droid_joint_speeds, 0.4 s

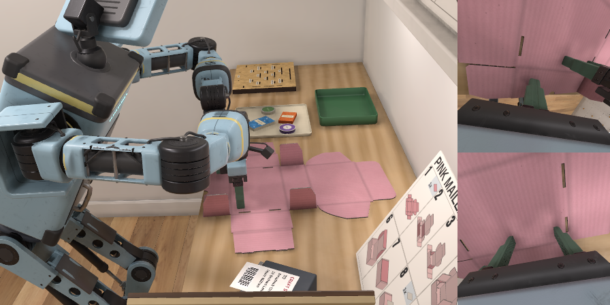R joints 123 19 -102 102 -92 78 -103, 468 -41 15, 1 0 -100, 9 -100 0, 79. L joints 114 43 -95 126 81 -61 89, 405 74 27, 4 -40 -92, 8 -91 40, 0. Torso joints 351. Base. Camera 576 -1160 764, -10 87 -48, 99 7 -8

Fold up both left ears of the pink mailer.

[-0.01, 0.00, 0.00, 0.00, 0.00, 0.00, 0.00, 0.27, 0.15, 0.00, -0.01, 0.02, 0.13, -0.14, 0.01, 1.00, 0.003, 0.000, 0.000, 0.000]
